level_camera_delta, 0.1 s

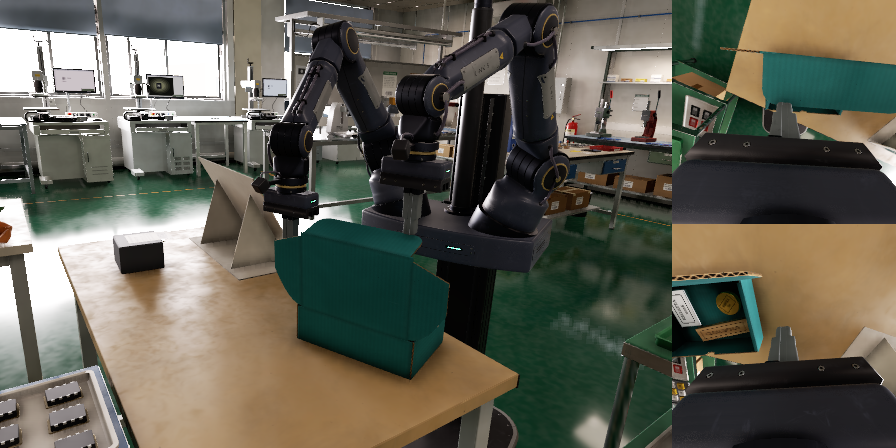R -84 328 957, 1 100 0, -85 1 53, 0. L 140 231 804, -1 100 0, -85 -1 53, 0. Base. Camera 1290, 1 28 96, 100 -4 0

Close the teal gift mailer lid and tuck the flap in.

R499501500500500500501 L532484479500500500500 B500500500
